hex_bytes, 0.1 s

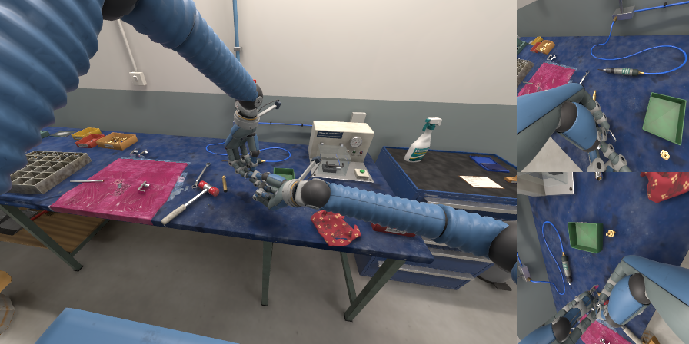R -23 481 608, -80 -3 60, 16 95 25, 1, tips 27 56 197, 29 95 201, 11 72 101, -18 69 90. L -28 467 659, 27 93 -26, 67 -38 -64, 0, tips 26 -72 193, 37 -88 198, 8 -89 198, -21 -84 192. Camera 640, 0 59 81, 100 0 0

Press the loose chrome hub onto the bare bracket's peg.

800800800800800800FFD800800800800800800800800800800800800800800800800800800FFF7FB8358167FF7D48117FE7F48088007D6806
